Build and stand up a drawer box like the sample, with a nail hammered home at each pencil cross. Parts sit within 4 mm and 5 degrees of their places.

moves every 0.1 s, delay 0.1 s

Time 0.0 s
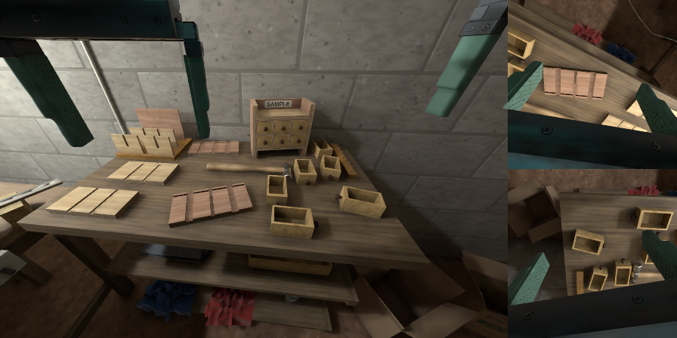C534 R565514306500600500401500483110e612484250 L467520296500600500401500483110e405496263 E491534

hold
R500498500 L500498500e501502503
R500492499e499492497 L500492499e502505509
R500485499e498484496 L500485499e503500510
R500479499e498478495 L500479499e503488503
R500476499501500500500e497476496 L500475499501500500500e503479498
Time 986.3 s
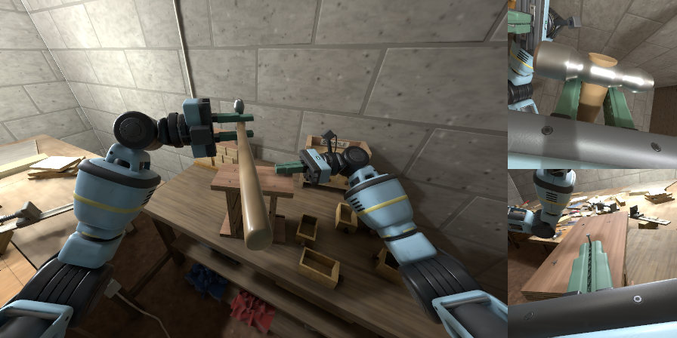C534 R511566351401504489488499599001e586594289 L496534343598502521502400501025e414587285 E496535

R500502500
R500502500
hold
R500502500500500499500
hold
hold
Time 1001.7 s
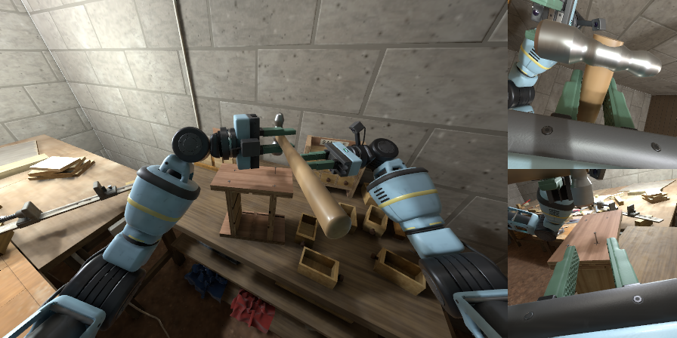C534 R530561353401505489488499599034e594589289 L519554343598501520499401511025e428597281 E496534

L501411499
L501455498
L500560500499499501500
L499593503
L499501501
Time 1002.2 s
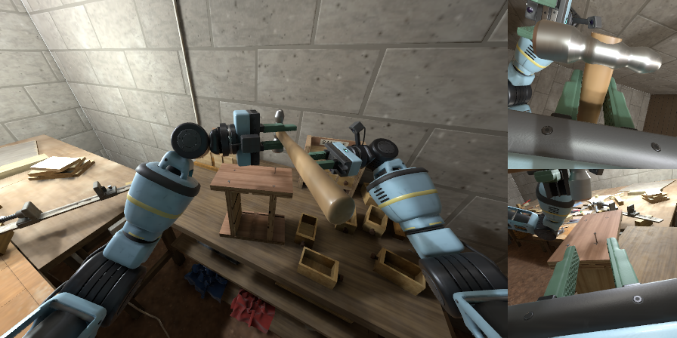C534 R530561353401505489488499599034e594589289 L519553343598502520500401512024e428597281 E496534

L501417499
L501438498
L500540499
L499598502
L499523501
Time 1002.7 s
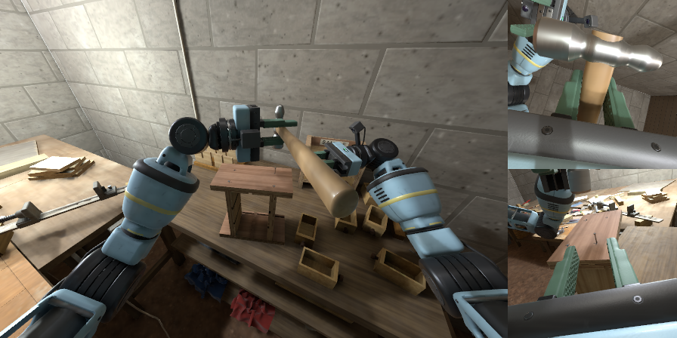C534 R530561353401505489488499599034e594589289 L519551344598503520500401512024e428597281 E496534

L501428499
L501425499
L500520499
L499597502
L499543501
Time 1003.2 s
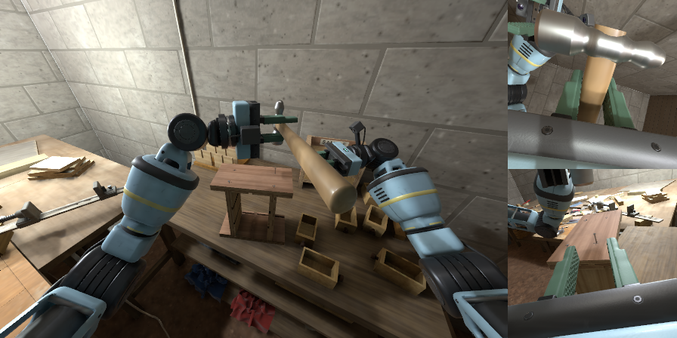C534 R530561353401504489488499599034e594589289 L519548344598503520501401512024e428597281 E496534

L500435499
L501419499
L501506498
L499593502
L499551502
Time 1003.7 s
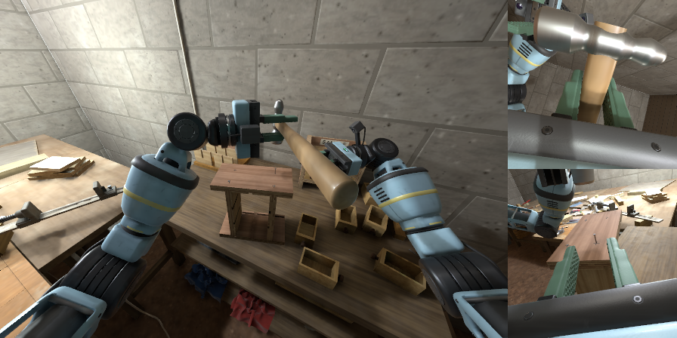C534 R530561353401504489488499599034e594589289 L519547344598503520501401512024e428596282 E496534

L500444499
L502414498
L501494498
L499590502
L498562502
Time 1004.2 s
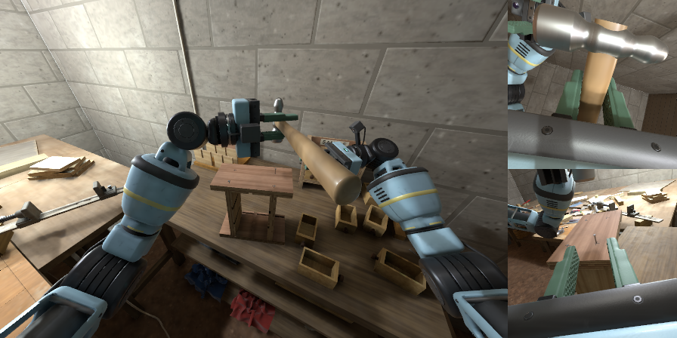C534 R530561353401504489488499599034e594589289 L519546344598503520500401511023e428596282 E496534

L500454499
L502409498
L501484497
L499584501
L498577503
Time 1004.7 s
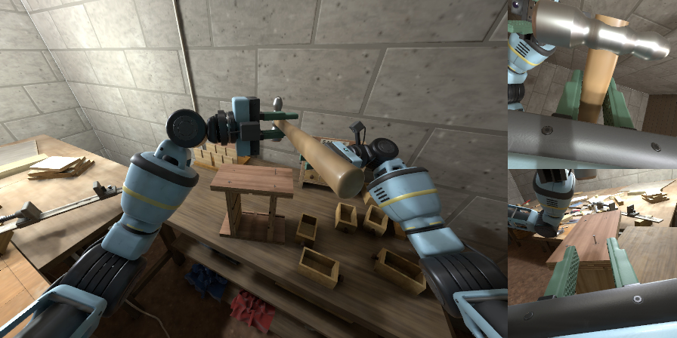C534 R530561353401504489488499599034e594589289 L519544344598503520501401511023e428595283 E496534

L500491500
L502456498
L502469497
hold
hold
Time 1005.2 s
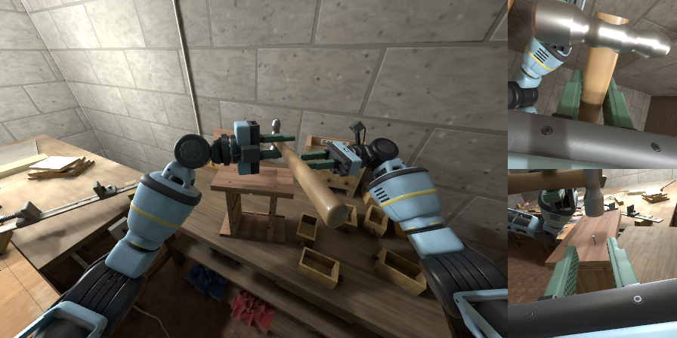C534 R530561353401504489488499599034e594588289 L519546343598503520500401512023e429592285 E496534

L499499500
hold
hold
L499499499
hold
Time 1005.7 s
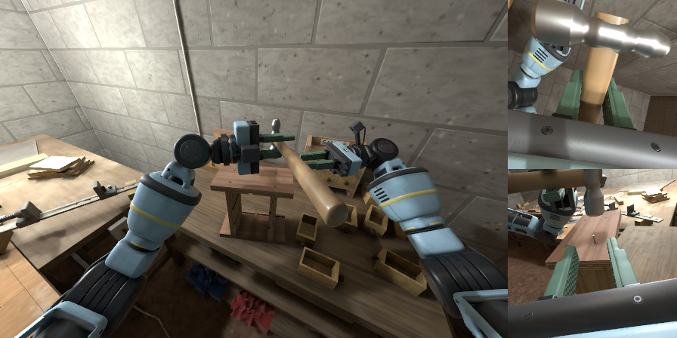C534 R530561353401505489488499599034e594588289 L519545343598502520500401512023e429592284 E496535

R500500500
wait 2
L500488499
L499478499502500500500
L496474496506500503500
L492480493511499505500
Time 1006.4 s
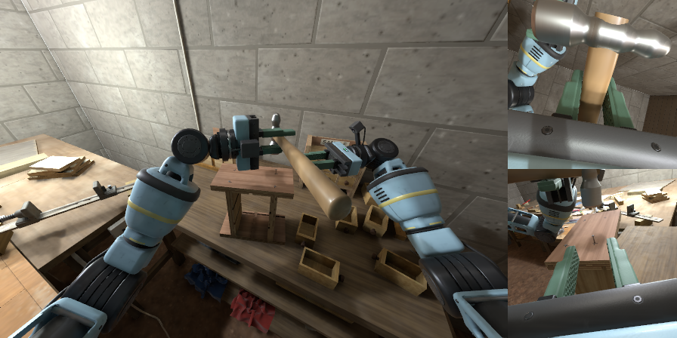C534 R530561353401505489488499599034e594588289 L518540343598502520500400510023e428588287 E496535

L489488491515498506500e484491503
L488496490517498507500
L487499490517499507500
L487500490517499507500
L488500490517498507500
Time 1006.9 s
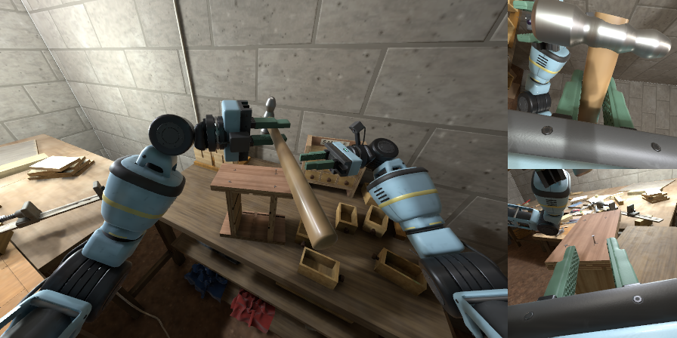C534 R530561353401505489488499599034e594588289 L512536338597508524513403482023e420586287 E496535

L488500490517498507500
L487500490517498507500
L487500490517498507500
L487499490517498507500
L488499490517499508500
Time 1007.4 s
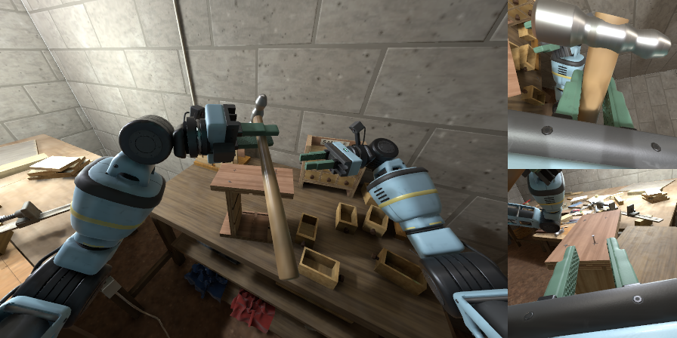C534 R530561353401505489488499599034e594588289 L505536333594512531527416453023e411585284 E496535

L488499490517499508500
L487499490517498507500
L487499491517498507500
L487499491517498507500
L487499490518498507500
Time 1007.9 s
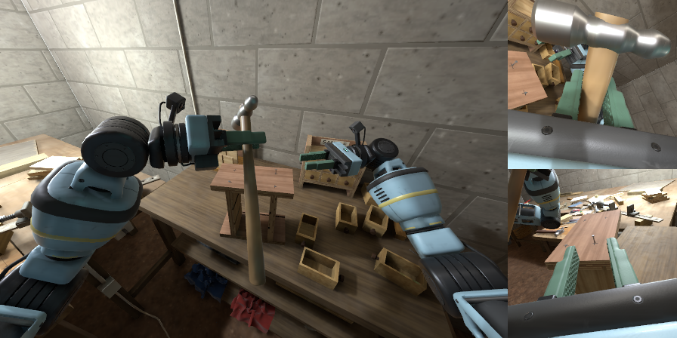C534 R530561353401505489488499599034e594588289 L499536327591514538539440430023e402584281 E496535

L487499490518498507500
L487498490517499507500
L487499491516499507500
L488499491517498507500
L488499490517498507500e487500491
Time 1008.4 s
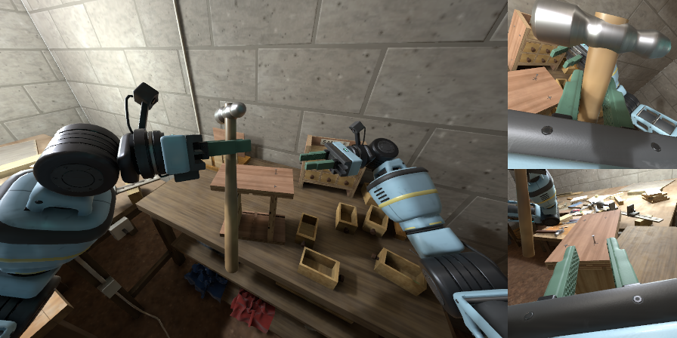C534 R530561353401505489488499599034e594588289 L491536322588513545547471417023e393584276 E496535

L489499491515498507500e488500492
L490499493513499506500e489499492
L492498494510499504500
L494498495508499503500
L497499497
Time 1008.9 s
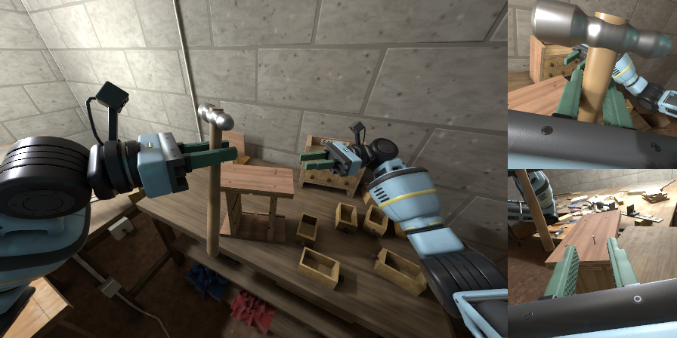C534 R530561353401505489489499599034e594588289 L486535318586510551551497414023e387584272 E496535

hold
L500499500500500500500
hold
L500499500500500500510
L500499500500500500505
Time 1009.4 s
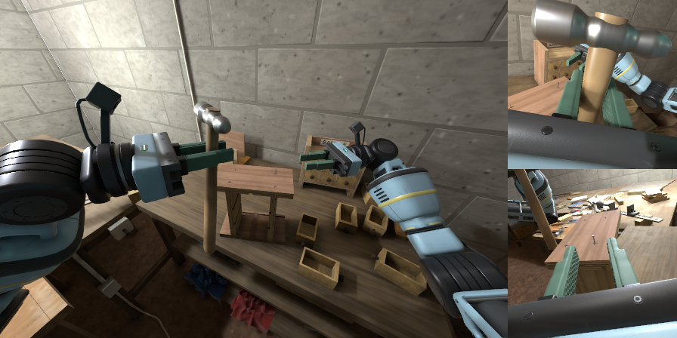C534 R530561353401505489488499599034e594588289 L486535318586510551551500414031e387584272 E496535

L500501500
hold
L500499499501500499500
L500498500503500495500
L500497500505500492500e498511492
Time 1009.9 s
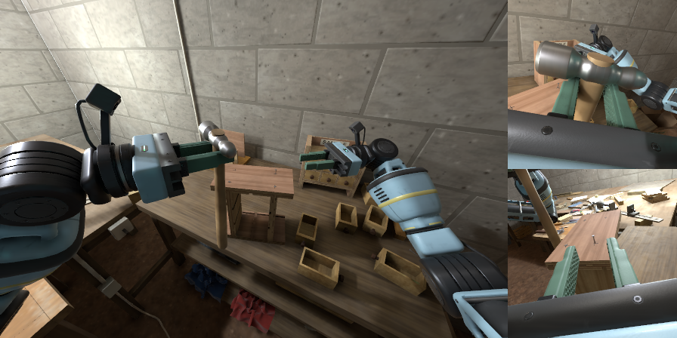C534 R530561353401505489488499599034e594588289 L486535318586506551551500414028e387586271 E496535

L500497500504500494500
hold
hold
hold
L500499499500500500472
